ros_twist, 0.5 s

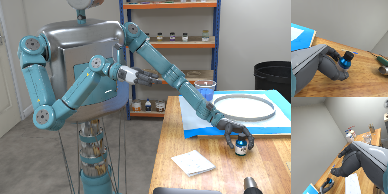R 509 43 320, 46 85 -26, 88 -47 1, 29, tips 15 17 124, 15 77 125, 6 43 74. L 692 305 32, 72 -53 -44, -59 -80 0, 53, tips 15 -14 124, 21 -81 125, 4 -84 125. Camera 1312 -590 660, -75 54 -37, 60 80 -4

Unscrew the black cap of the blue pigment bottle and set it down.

right_twist: {linear: {x: 0.000, y: 0.000, z: 0.000}, angular: {x: 0.00, y: 0.00, z: 0.00}}
right_gripper: {position: 0.029}
right_thumb: {thumb_x: 0.000, thumb_y: 0.000, thumb_z: 0.000}
right_index: {index_x: 0.000, index_y: 0.000, index_z: 0.000}
right_middle: {middle_x: 0.000, middle_y: 0.000, middle_z: 0.000}
left_twist: {linear: {x: 0.009, y: -0.008, z: -0.006}, angular: {x: 0.00, y: 0.00, z: 0.00}}
left_gripper: {position: 0.054}
left_thumb: {thumb_x: 0.000, thumb_y: -0.009, thumb_z: 0.000}
left_index: {index_x: 0.000, index_y: 0.006, index_z: 0.000}
left_middle: {middle_x: 0.000, middle_y: 0.007, middle_z: 0.000}
